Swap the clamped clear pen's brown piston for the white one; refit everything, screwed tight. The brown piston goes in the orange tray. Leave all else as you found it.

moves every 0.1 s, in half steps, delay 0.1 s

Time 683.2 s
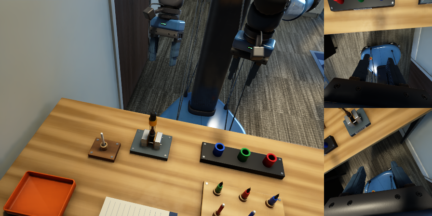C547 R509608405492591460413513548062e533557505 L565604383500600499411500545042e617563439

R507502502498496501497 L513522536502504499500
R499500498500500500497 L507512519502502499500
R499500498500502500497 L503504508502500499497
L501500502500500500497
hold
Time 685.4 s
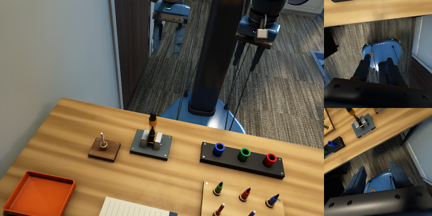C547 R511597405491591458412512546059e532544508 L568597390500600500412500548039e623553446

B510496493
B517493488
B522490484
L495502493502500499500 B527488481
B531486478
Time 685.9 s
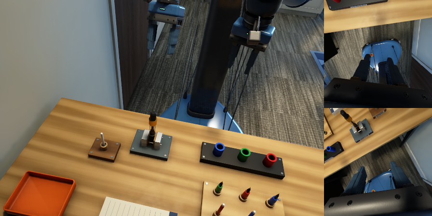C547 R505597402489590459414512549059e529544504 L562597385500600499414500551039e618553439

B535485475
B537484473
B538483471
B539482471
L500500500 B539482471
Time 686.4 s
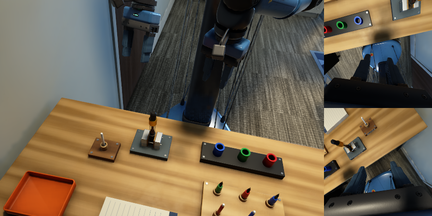C547 R486597391485590460419512557059e520544490 L541597368500600500419500559039e602553417

B539483472
B537484473
B534485475
B530486477
B526489481
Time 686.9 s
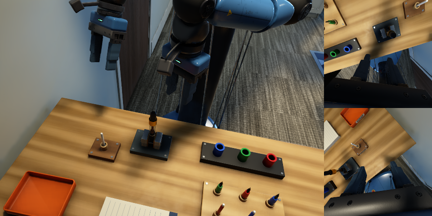C547 R464597382481591462426512566059e509544477 L516597353500600500426500567039e583553395

B522491484
B516493488
B510495492
B505498497
hold
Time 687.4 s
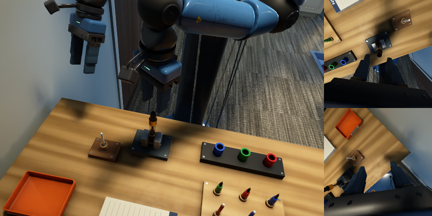C547 R453597378479591463429512570059e503544471 L503597347500600500430500571039e572553385

hold
hold
hold
hold
L498514501
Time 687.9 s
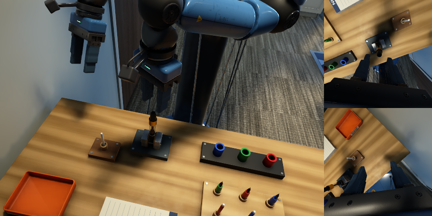C547 R453597379479590463429512570059e503544471 L503597347500600500430500571039e572553385

L498530504500500500497
L500546507
L502556506500502500500
L501556504
L501552502
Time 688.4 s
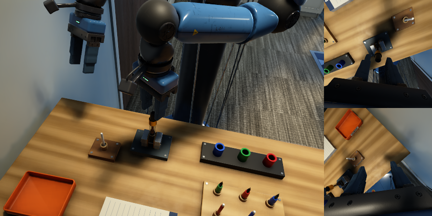C547 R453597378479591463429512570059e503544471 L503606348500600500430500572036e573554386

L500540500
L500528500
L500514500
hold
hold
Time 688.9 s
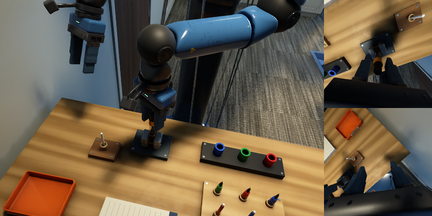C547 R453597378479591463429512570059e503544471 L503616348500600500431500572036e573554386

L500500500500500500464
hold
hold
hold
hold
hold
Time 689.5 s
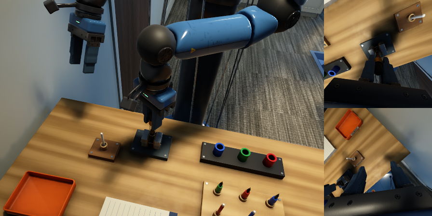C547 R453597378479591463429512570059e503544471 L503616348500600500431500572020e573554386

hold
hold
L500498500500456500500
L500498500500410500500
L500498500500394500500
L500498500500392500500
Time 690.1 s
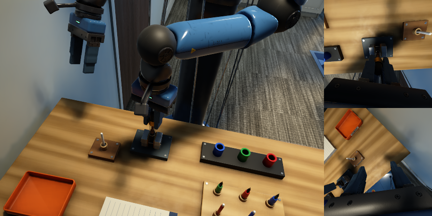C547 R453597378479591463429512570059e503544471 L503616348500600500407500536020e573554386

L500498500500394500500
L500498500500394500500
L500498500500392500500
L500498500500392500500
L500498500500394500500
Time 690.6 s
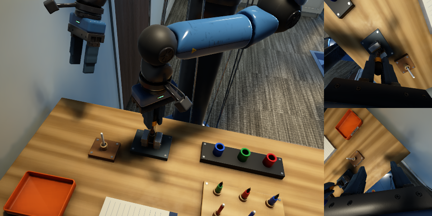C547 R453597378479591463429512570059e503544471 L503616348500600500421500439020e574554386

L500498500500394500500
L500498500500392500500
L500498500500392500500
L500498500500394500500
L500498500500394500500
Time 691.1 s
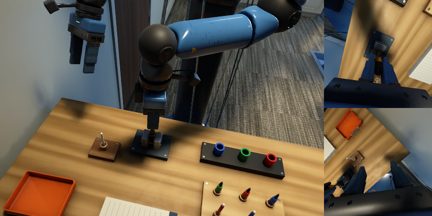C547 R453597378479591463429512570059e503544471 L503616348500600500511500401020e574554386

L500498500500392500500
L500498500500392500500
L500498500500394500500
L500498500500394500500
L500498500500392500500
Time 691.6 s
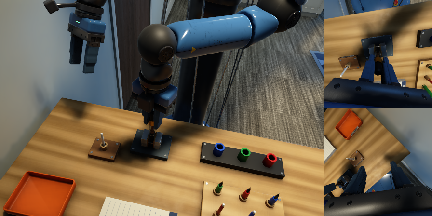C547 R453597378479591463429512570059e503544471 L503616348500600500591500458020e574554386

L500498500500392500500
L500498500500394500500
L500498500500394500500
L500498500500392500500
L500498500500392500500
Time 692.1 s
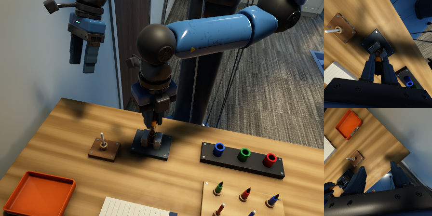C547 R453597378479591463429512570059e503544471 L503616348500600500583500556020e573554386

L500498500500394500500
L500498500500394500500
L500498500500392500500
L500498500500400500500
L500498500500438500500
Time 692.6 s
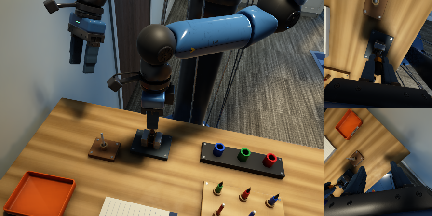C547 R453597378479591463429512570059e503544471 L503616348500600500496500600020e573554386

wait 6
L500496500
hold
hold
L500496500500500500510
L500496500500500500509
hold
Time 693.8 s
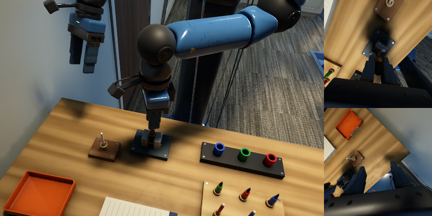C547 R453597378479591463429512570059e503544471 L503616348500600500479500598020e573554386

L501498502
L501500502500524500500
L501500502500568500500
L500500500500596500500
L500500500500604500500
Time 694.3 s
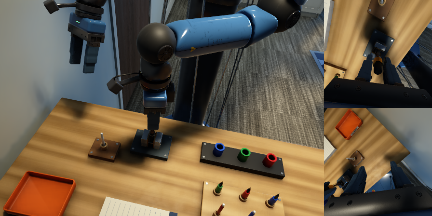C547 R453597378479591463429512570059e503544471 L503616348500600500503500600029e573554386

L500500500500608500500
L502500499500608500500
L502500499500606500500
L500500500500606500500
L500500500500608500500
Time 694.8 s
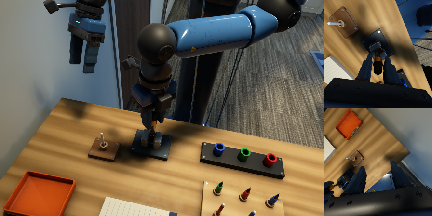C547 R453597378479591463429512570059e503544471 L503616348500600500586500551029e574554386

L501500502500608500500
L500500500500606500500
L500498500500606500500
L500498500500606500500
L500500500500608500500
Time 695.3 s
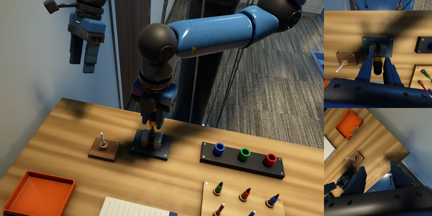C547 R453597378479591463429512570059e503544471 L503616348500600500588500452029e574554386

L500500500500608500500
L500500500500606500500
L500500500500606500500
L500500500500608500500
L500498500500608500500
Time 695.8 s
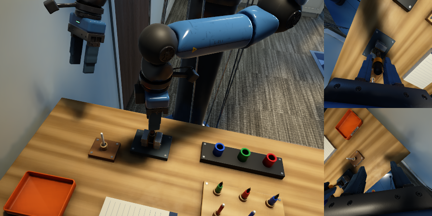C547 R453597378479591463429512570059e503544471 L503616348499600500505500400029e574554386

L500498500500606500500
L500500500500606500500
L501500502500608500500
L501500502500608500500
L500500500500606500500
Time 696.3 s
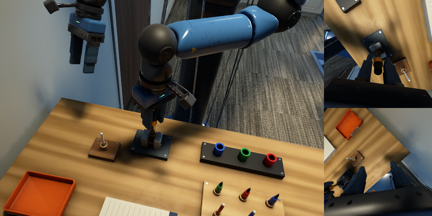C547 R453597378479591463429512570059e503544471 L503616348500600501417500444029e574554386

L500500500498606501500
L500498500498606501500
L500498500500608500500
L500500500500608500500
L500500500500582500500
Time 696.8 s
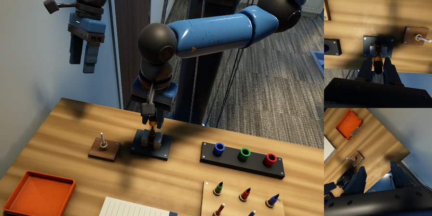C547 R453597378479591463429512570059e503544471 L503616348500600500409500542029e574554386

L500500500500538500500
L500500500500510500500
hold
L501500502500500500471
hold
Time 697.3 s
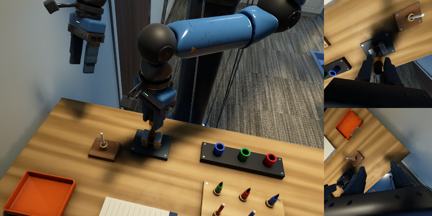C547 R453597378479591463429512570059e503544471 L503616348500600500431500573029e573554386

hold
hold
hold
hold
hold
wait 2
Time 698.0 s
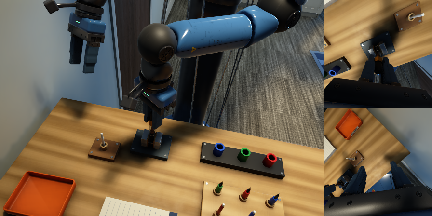C547 R453597378479591463429512570059e503544471 L503616348500600500431500573020e574554386

hold
L500498500500474500500
L500498500500432500500
L500498500500404500500
L500498500500394500500
L500498500500392500500
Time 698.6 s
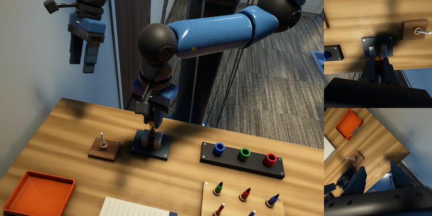C547 R453597378479591463429512570059e503544471 L503616349500600500407500536020e574554386

L502498499500392500500
L502498499500394500500
L502498499500394500500
L502498499500392500500
L502498499500392500500
